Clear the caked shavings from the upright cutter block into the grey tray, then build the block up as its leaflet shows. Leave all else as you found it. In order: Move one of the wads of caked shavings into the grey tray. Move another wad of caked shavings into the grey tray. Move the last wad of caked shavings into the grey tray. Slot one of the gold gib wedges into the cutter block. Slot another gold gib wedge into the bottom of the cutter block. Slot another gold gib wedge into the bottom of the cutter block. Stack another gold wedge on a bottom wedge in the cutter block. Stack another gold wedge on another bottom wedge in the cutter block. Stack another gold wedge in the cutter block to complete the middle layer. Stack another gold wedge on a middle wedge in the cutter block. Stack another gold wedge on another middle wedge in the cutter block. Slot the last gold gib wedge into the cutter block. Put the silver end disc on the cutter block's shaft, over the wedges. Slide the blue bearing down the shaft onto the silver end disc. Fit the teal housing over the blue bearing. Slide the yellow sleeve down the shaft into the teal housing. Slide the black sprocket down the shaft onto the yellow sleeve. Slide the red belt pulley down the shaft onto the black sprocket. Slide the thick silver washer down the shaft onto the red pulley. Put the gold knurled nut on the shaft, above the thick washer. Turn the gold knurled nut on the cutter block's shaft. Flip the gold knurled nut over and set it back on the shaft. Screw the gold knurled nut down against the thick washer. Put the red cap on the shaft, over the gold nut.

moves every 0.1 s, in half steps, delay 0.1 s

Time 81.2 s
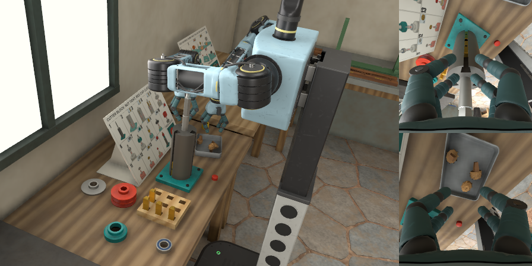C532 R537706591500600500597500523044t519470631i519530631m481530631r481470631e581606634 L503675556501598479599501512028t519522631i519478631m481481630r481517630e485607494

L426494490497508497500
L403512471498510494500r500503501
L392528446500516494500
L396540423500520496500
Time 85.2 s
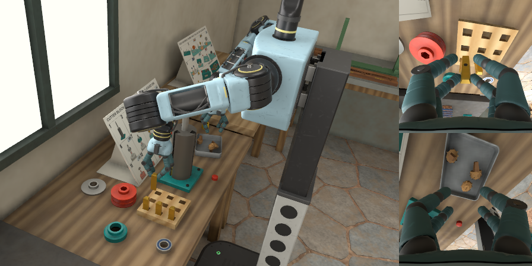C532 R537706590500600500597500523044t519470631i519530631m481530631r481470631e581606634 L483703504495598480598501478023t519520631i519480631m481486629r481515629e477613448

L511420541500386500500
L512418543500382500500e494484507
L513418542500380500500e495484504
L511418541500380500500e494480502
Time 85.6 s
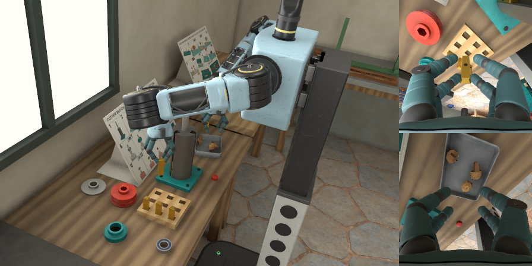C532 R537706591500600500597500523044t519470631i519530631m481530631r481470631e581606634 L485691510507598481592501538023t519520631i519480631m481486629r481515629e476611449

L513418540499380498500
L513418540499380498500
L513418542499380498500
L515420541500380500500
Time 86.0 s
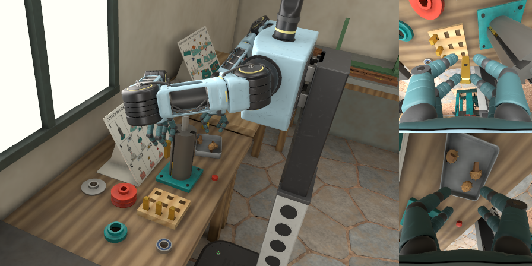C532 R537706591500600500597500523044t519470631i519530631m481530631r481470631e581606634 L487678517518598490549500587023t519520631i519480631m481486629r481515629e475608448

L516422543500380500500
L517426545500380500500
L519432546501386497500
L521444545501396497500
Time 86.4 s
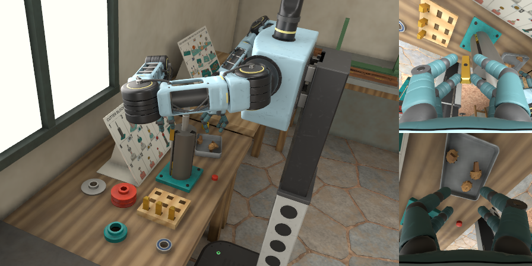C532 R537706591500600500597500523044t519470631i519530631m481530631r481470631e582606634 L489666525520598502486500599023t519520631i519480631m481486629r481515629e475605447

L523466540501416497500
L523488534500438500500
L524512525500462500500e498500520
L520526517e499506518
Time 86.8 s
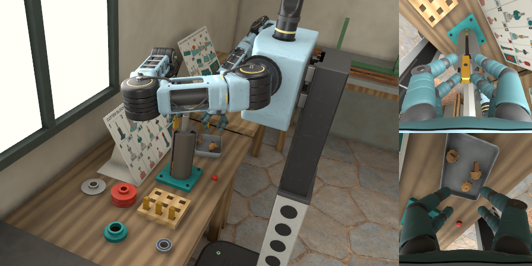C532 R537706591500600500597500523044t519470631i519530631m481530631r481470631e581606634 L492661532517598511444500583023t519520631i519480631m481486629r481515629e475604449

L515524509
hold
L504504500502500499500
hold
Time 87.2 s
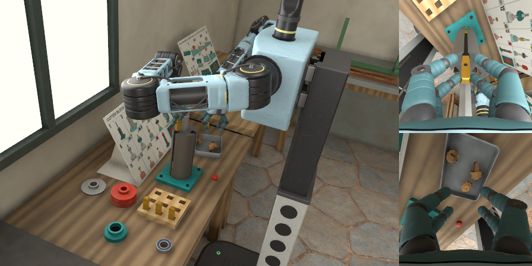C532 R537706591500600500597500523044t519470631i519530631m481530631r481470631e581606634 L494664534517598512440501580023t519520631i519480631m481486629r481515629e474605451

hold
L501506497
L501514497503498501500
L501522497
L503526497
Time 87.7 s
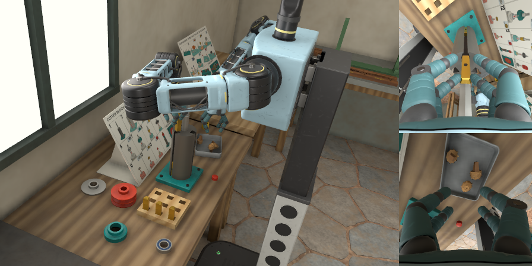C532 R537706591500600500597500523044t519470631i519530631m481530631r481470631e581606634 L494665534517598513440500580023t519520631i519480631m481486629r481515629e475606451

L503534497500500500500
L501544497
L502552499
L501554497
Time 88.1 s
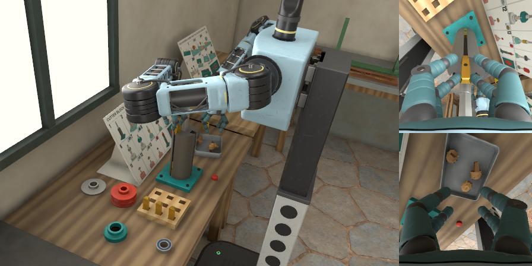C532 R537706591500600500597500523044t519470631i519530631m481530631r481470631e581606634 L494671534517598513439500579023t519520631i519480631m481486629r481515629e475608451

L501540497
hold
hold
hold
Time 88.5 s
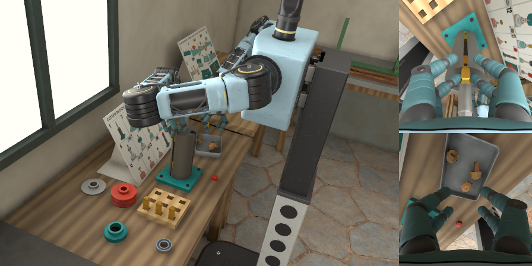C532 R537706591500600500597500523044t519470631i519530631m481530631r481470631e581606634 L494678534517598513439500580023t519520631i519480631m481486629r481515629e476611452

hold
Lm500512495r500488495
Lm500504499r500496499
Lt500501500i500499500m500499500r500501500
L501496497t500503500i500497500m500497500r500503500
L497480493
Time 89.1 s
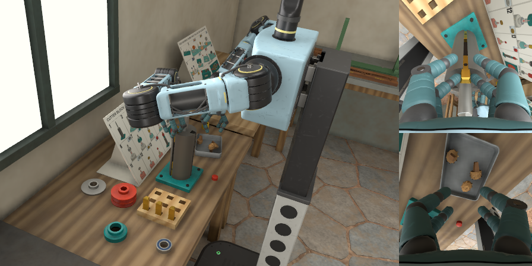C532 R537706591500600500597500523044t519470631i519530631m481530631r481470631e581606634 L494678534517598513439500580023t519520631i519480631m481485630r481516630e476611452

L492464486500504500500m500497500r500503500
L489464474500518500500m500496501r500504501
L491476463500534500500m500496501r500504501
L495498448500560500500m500496501
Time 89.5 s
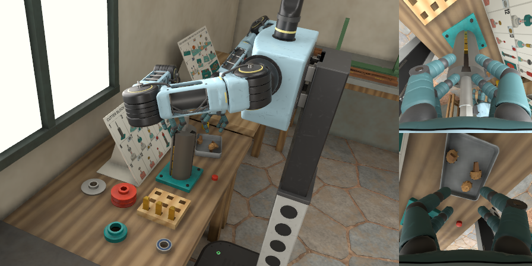C532 R537706591500600500597500523044t519470631i519530631m481530631r481470631e581606634 L493674532517598513441500581029t519522631i519478631m481482630r481519630e475609450

L501518435500580500500m500497501r500502501
L505534424500598500500
L510546420500608500500
L512554421500614500500r500501500
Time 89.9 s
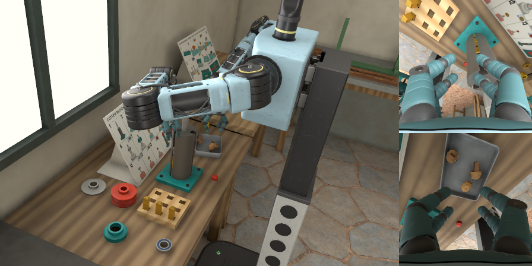C532 R537706591500600500597500523044t519470631i519530631m481530631r481470631e581606634 L493675523520598506476499597029t519522631i519477631m481478631r481522631e476609444

L515560422499616498500e505504485
L518564425497616499500
L518566425498616501500
L519568427498616501500
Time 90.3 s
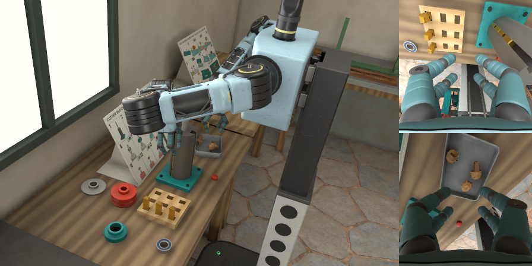C532 R537706591500600500597500522044t519470631i519530631m481530631r481470631e581606634 L495685510520598493537499593029t519522631i519477631m481478631r481523631e477610441

L519568427500616500500
L519568427500616500500
L521570426500614500500
L521570426500614500500
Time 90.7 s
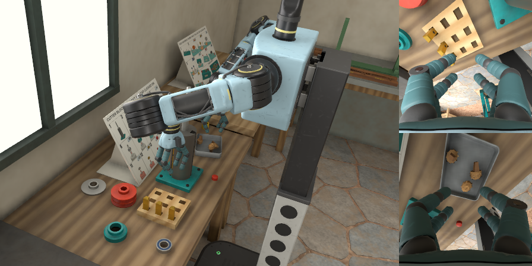C532 R537706591500600500597500523044t519470631i519530631m481530631r481470631e581606634 L497696499511598482585500553029t519523631i519477631m481478631r481523631e478612439

L522568428500614500500e505506491
L519566433500608500500
L517562443500596500500e508514488
L513566458500570500500e514530487
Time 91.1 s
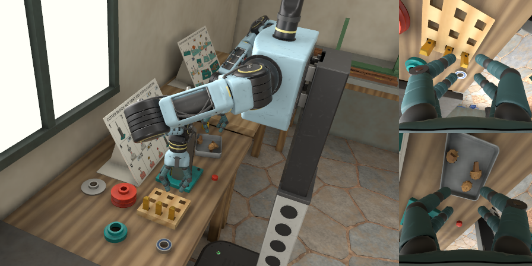C532 R537706591500600500597500523044t519470631i519530631m481530631r481470631e581606634 L500707487499598479600500493029t519523631i519477631m481478631r481523631e479613437

L510570472501546502500
L506564484
L503552492
L503532497500504500500
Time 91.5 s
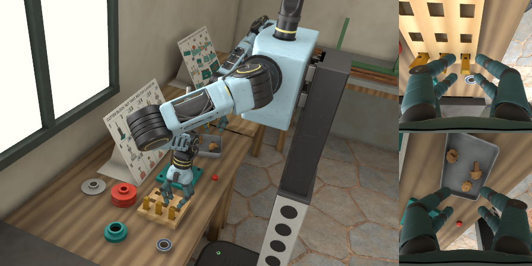C532 R537706590500600500597500523044t519470631i519530631m481530631r481470631e581606634 L501718482492598480592500462029t519523631i519477631m481478631r481523631e481618437

hold
hold
hold
hold
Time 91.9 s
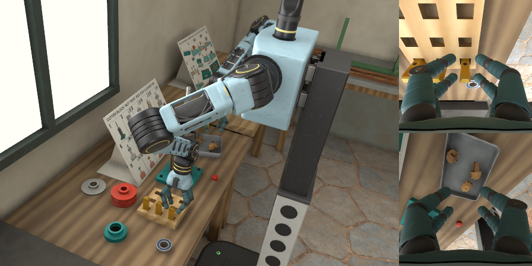C532 R537706591500600500597500523044t519470631i519530631m481530631r481470631e581606634 L501722482492598480592500460029t519523631i519477631m481478631r481523631e482620438

Lt500497500i500503500m500511500r500491501
Lm500517494r500483494
Lm500517494r500483494
Lm500516493r500483493
Lm500516493r500484493
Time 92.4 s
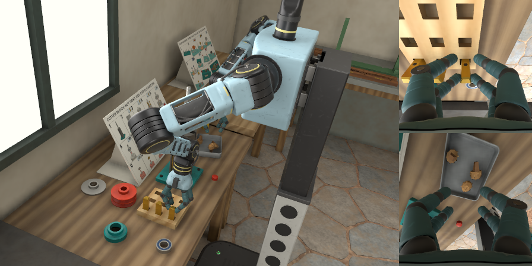C532 R537706591500600500597500523044t519470631i519530631m481530631r481470631e581606634 L501722482492598481592500460024t519520631i519480631m481486630r481515630e482620438

hold
hold
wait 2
L502476499
L502450499
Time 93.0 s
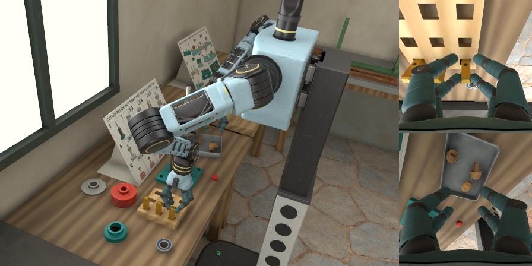C532 R537706591500600500597500523044t519470631i519530631m481530631r481470631e581606634 L501722482492598481592500460023t519520631i519480631m481486630r481515630e482620438

L500424500
L503410503500504500500
L509408516500516500500
L517410534500532500500
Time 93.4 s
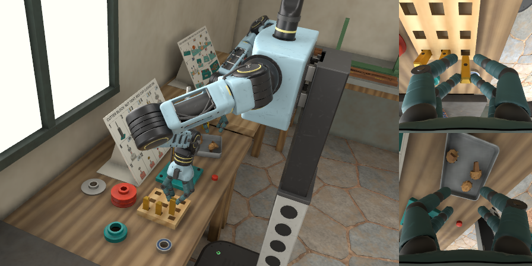C532 R537706590500600500597500523044t519470631i519530631m481530631r481470631e581606634 L501711482492598481591500459023t519520631i519480631m481486630r481515630e481615434

L525410559498552501500
L533406577498570501500
L537404588498580501500
L542402593498584501500
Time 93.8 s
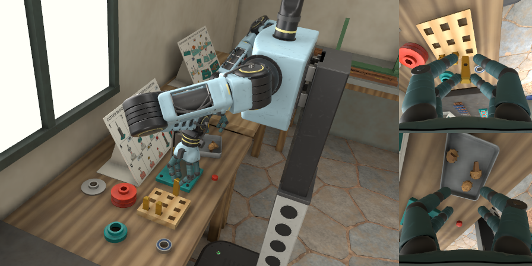C532 R537706590500600500597500523044t519470631i519530631m481530631r481470631e581606634 L505696491486598484576500435023t519520631i519480631m481486630r481515630e478610439

L543400592498586501500
L543400592500586500500
L542400593500586500500
L540402594500586500500
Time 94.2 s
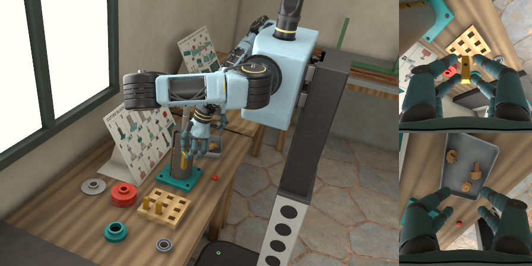C532 R537706591500600500597500523044t519470631i519530631m481530631r481470631e581606634 L511680507480598492538500408023t519520631i519480631m481486630r481515630e474603455

L538406599500586500500
L537412602500586500500
L531424600500580500500
L526438591500572500500
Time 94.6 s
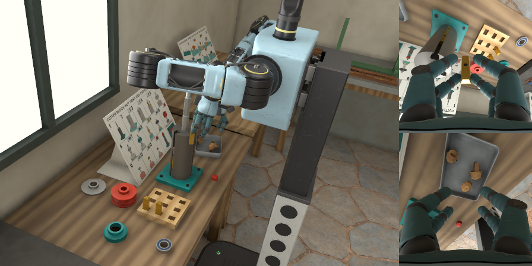C532 R537706591500600500597500523044t519470631i519530631m481530631r481470631e581606634 L517666523479598501492500400023t519520631i519480631m481486630r481515630e474594470

L513464573500556500500
L502492551502538499500
L492516532502522499500
L485528517
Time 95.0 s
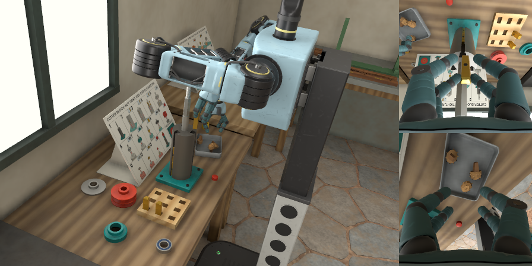C532 R537706591500600500597500523044t519470631i519530631m481530631r481470631e581606634 L519661535480598507463499407023t519520631i519480631m481486630r481515630e477590478

L488524507
hold
hold
hold
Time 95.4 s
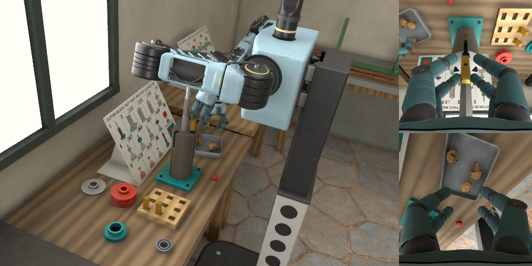C532 R537706591500600500597500523044t519470631i519530631m481530631r481470631e581606634 L517664537481598508460500408023t519520631i519480631m481486630r481515630e477592479

hold
L501506497
L503514497
L503522497
L503526497
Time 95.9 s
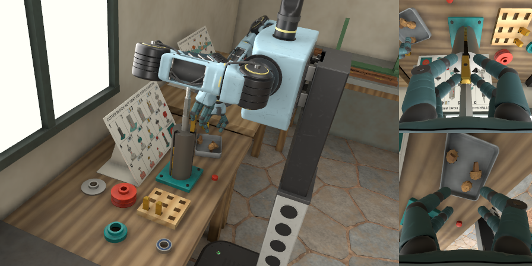C532 R537706591500600500597500523044t519470631i519530631m481530631r481470631e581606634 L517666537481598508460500408023t519520631i519480631m481486630r481515630e477592479

L501534497
L500544496
L500552496
L501554497
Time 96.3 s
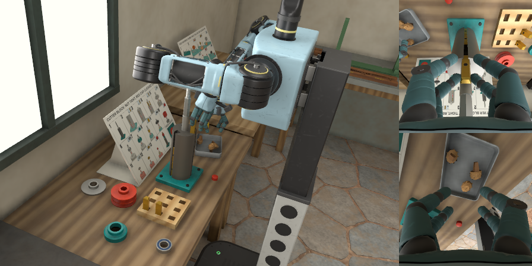C532 R537706591500600500597500523044t519470631i519530631m481530631r481470631e581606634 L517672537481598508460500408023t519520631i519480631m481486630r481515630e477595480

L501540497
L503522497500500500500
hold
hold
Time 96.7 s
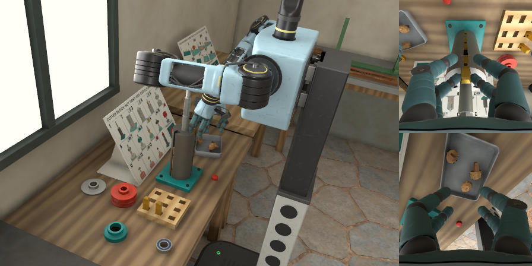C532 R537706591500600500597500523044t519470631i519530631m481530631r481470631e581606634 L517678537481598508460499408023t519520631i519480631m481486630r481515630e477598481

L501498497
hold
Lm500512495r500488495
Lm500504499r500496499
Lt500501500i500499500m500499500r500501500
Lt500503500i500497500m500497500r500503500
L503496497
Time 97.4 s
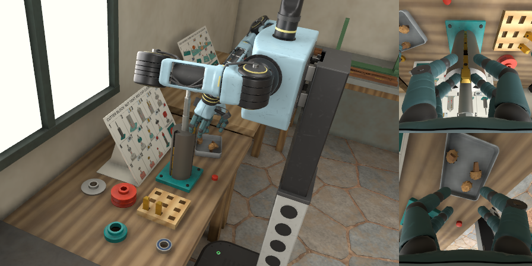C532 R537706591500600500597500523044t519470631i519530631m481530631r481470631e581606634 L517678537481598508461499408024t519520631i519480631m481485630r481517630e477599481

L508480494m500496500r500503500
L512464488500498500500m500495501r500504501
L511462474500488500500
L504474457501476502500m500496501r500503501
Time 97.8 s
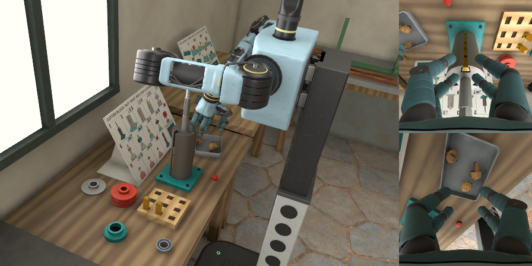C532 R537706591500600500597500523044t519470631i519530631m481530631r481470631e581606634 L518675536481598508461500408029t519522631i519478631m481481630r481520630e477597481

L488498431501456502500
L474520409501438502500
L459542393501422502500r500501500
L451560388500412500500e486540400
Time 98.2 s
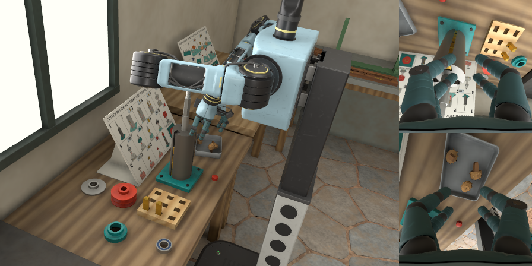C532 R537706591500600500597500523044t519470631i519530631m481530631r481470631e581606634 L516675525479598503484500401029t519522631i519477631m481478631r481522631e476597475

L442574394500408500500e493546396
L439586402500408500500e501550400
L435592408500408500500e509548403
L435596412500410500500
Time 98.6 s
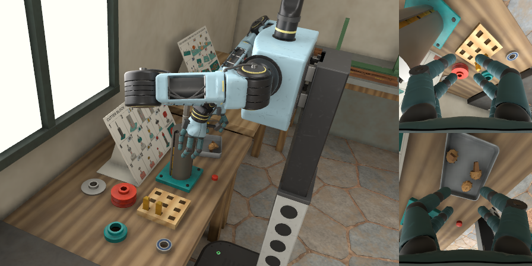C532 R537706591500600500597500523044t519470631i519530631m481530631r481470631e581606634 L507686509480598493534500406029t519523631i519477631m481478631r481522631e474603459

L435598412500410500500
L436600414500412500500
L440596419500416500500
L447592427500424500500
